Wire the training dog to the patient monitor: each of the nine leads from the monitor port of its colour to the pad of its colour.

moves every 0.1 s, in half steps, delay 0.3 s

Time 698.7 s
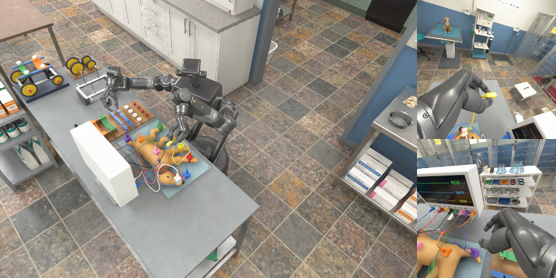C550 R373800555543574448423500436010t515529625i515565626m506544574r490540566l479539560e364826645 L467754456444563447429497571001t515465624i516444625m507455563r490457556l478458551e534776508

L432586538489510509500e485550483
L436586538491510511500
L436590538491510511500
L432590538491510509500
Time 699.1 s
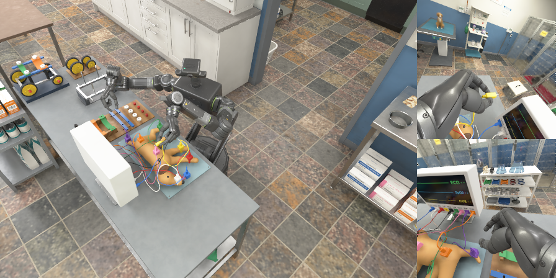C550 R372800555543574448423500437010t515529625i515565626m506544574r490540566l479539560e364826645 L452765463438557446434498575001t515465624i516443625m507455563r490457556l478458551e529783505

L430588539494504500500e456544499
L432584536498498494500e437528510
L432584532501492490500e425524519
L434586526503490488500e423528523
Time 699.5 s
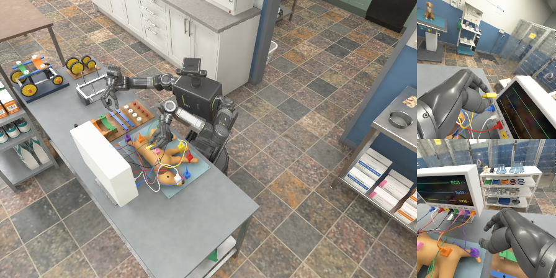C550 R373800555543574448423500436010t515529625i515565626m506544574r490540566l479539560e364826645 L438782471431548447439499579001t515465624i516443625m507455563r490457556l478458551e524795503

L433592518503490486500e418530529
L434596506503490486500e424536531
L437592492503490488500e428536535
L445590482503490490500e436538536
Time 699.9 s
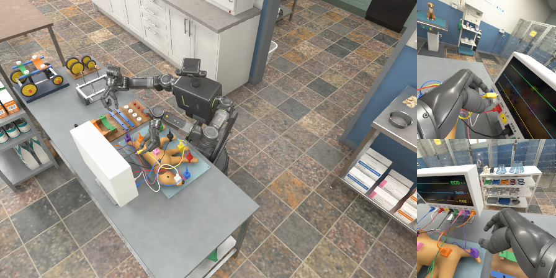C550 R373800555543574448423500437010t515529625i515565626m506544574r490540566l479539560e364826645 L424800477436552444436503577001t515465624i516443625m507455563r490457556l478458551e511800506

L459574479502494494500
L473554480
L487532485498498500500
L493518490
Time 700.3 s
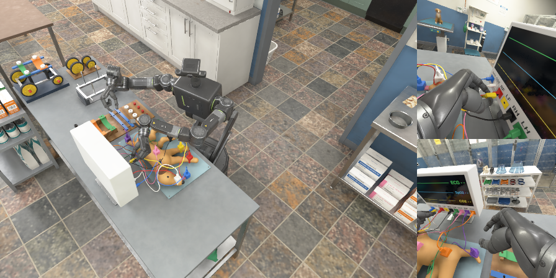C550 R373800555543574448423500437010t515529625i515565626m506544574r490540566l479539560e364826645 L411820476445559441431508572001t515465624i516443625m507455563r490457556l478458551e496807512

hold
hold
Lt504476490i504522490
hold
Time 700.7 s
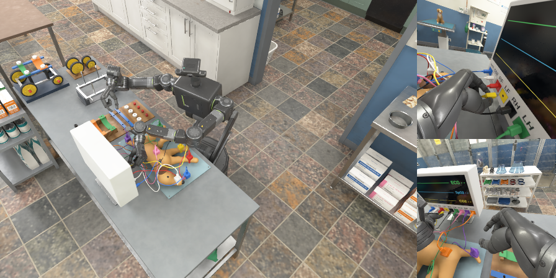C550 R373800555543574448423500437010t515529625i515565626m506544574r490540566l479539560e364826645 L407828473447559440430509571001t515465624i516443625m507455563r490457556l478458551e492812515

hold
hold
hold
L504496500
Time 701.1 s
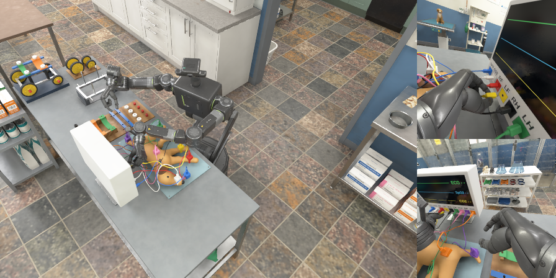C550 R373800555543574448423500436010t515529625i515565626m506544574r490540566l479539560e364826645 L407829473447559440430509571001t515465624i517443625m507455563r490457556l478458551e492812515

hold
hold
Lt505476490i503523489
hold
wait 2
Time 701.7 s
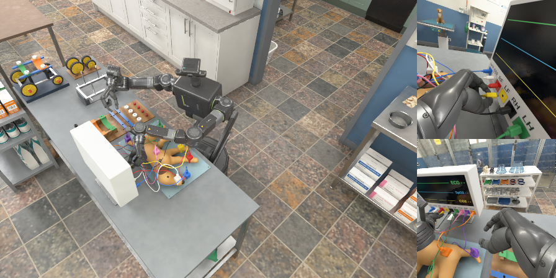C550 R373800555543574448423500437010t515529625i515565626m506544574r490540566l479539560e364826645 L407828472447559440430509571001t515465624i518443625m507455563r490457556l478458551e492812515

L496504496498492502500
L487510491496486504500
L485510491
L490504493498494502500
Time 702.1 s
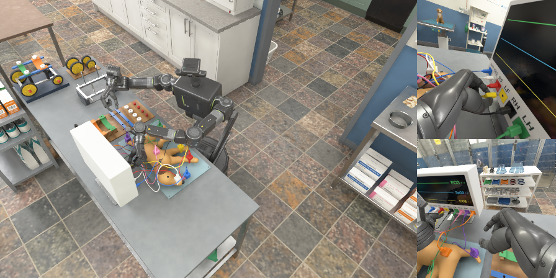C550 R373800555543574448423500437010t515529625i515565626m506544574r490540566l479539560e364826645 L407828472447559440430509571001t516465624i516443625m507455563r490457556l478458551e492812515

L495498492
L495498492
L493496492
L494498494
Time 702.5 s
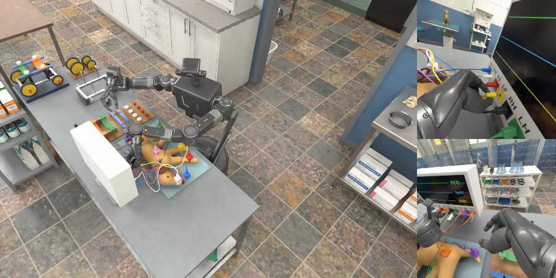C550 R372800555543574448423500437010t515529625i515565626m506544574r490540566l479539560e364826645 L404830470450557435425509565001t516465624i516443625m507455563r490457556l478458551e487813519

hold
Lt503476491i505525489
hold
hold
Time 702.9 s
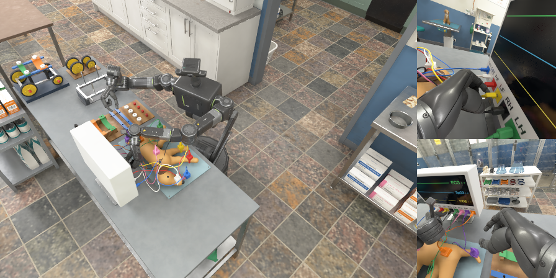C550 R373800555543574448423500437010t515529625i515565626m506544574r490540566l479539560e364826645 L402830469450557435425508565001t515465624i516443625m507455563r490457556l478458551e485813521

L500498500500502500500
hold
hold
L496498498t505475489i505527487
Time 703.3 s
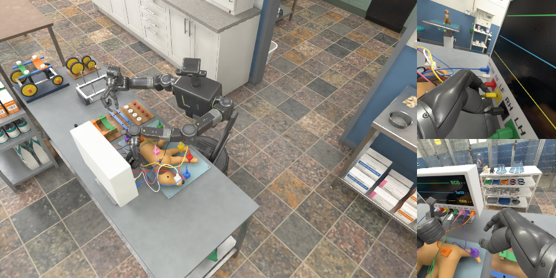C550 R373800555543574448423500436010t515529625i515565626m506544574r490540566l479539560e364826645 L402830469450557435424508565000t513464624i516443626m507455563r490457556l478458551e485813521

L492496497t505474489i505528486
L490498497
L488498495i505528486
L486502495t506474489i505529486
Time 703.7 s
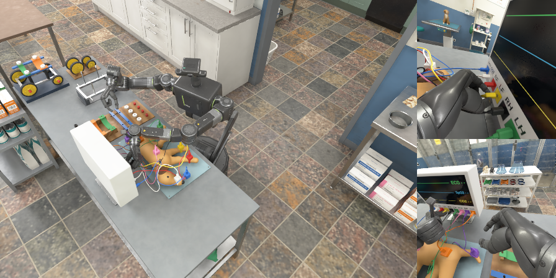C550 R373800555543574448423500436010t515529625i515565626m506544574r490540566l479539560e364826645 L402830469450557435425509565000t513464624i516443626m507455563r490457556l478458551e485813521

L484502495
L486502497
L488500501
L490502499
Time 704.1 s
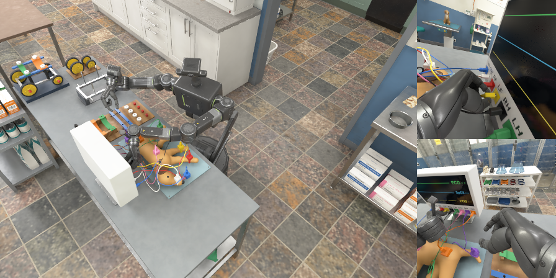C550 R373800555543574448423500436010t515529625i515565626m506544574r490540566l479539560e364826645 L401830468450557435424509565000t511463623i516442626m507455563r490457556l478458551e483813523

L490504497
L492504495
L492502495
L492500497
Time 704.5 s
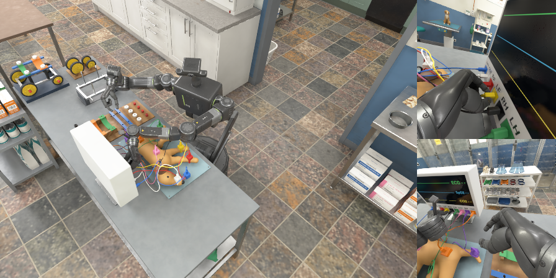C550 R373800555543574448423500436010t515529625i515565626m506544574r490540566l479539560e364826645 L401830468451557435424509565000t511462623i516442626m507455563r490457556l478458551e482813524

hold
hold
L492502499
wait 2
L498500500
L504498502
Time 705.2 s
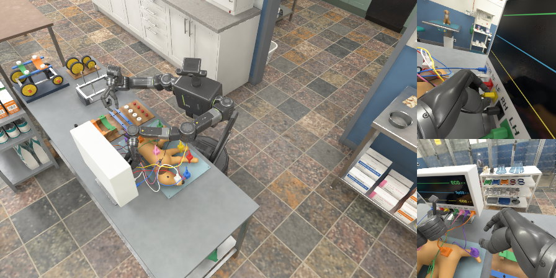C550 R373800555543574448423500437010t515529625i515565626m506544574r490540566l479539560e364826645 L400830468451557435424509565000t510462623i516441626m507455563r490457556l478458551e482813524

L504498502
L504498504
hold
hold
Lt505481492i504523490
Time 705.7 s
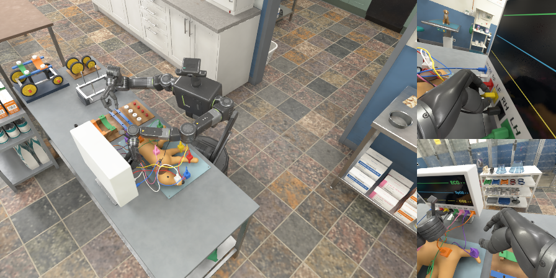C550 R372800555543574448423500437010t515529625i515565626m506544574r490540566l479539560e364826645 L401830468450557435425509565000t511463623i516442626m507455563r490457556l478458551e483813523

L506492506t502493498i502508498
L523464521500504500500t500501500i499500500e523478478
L546430537502508500500t499501500i498499500e547458459
L567410548502514498500t500501499i499499499e571442447
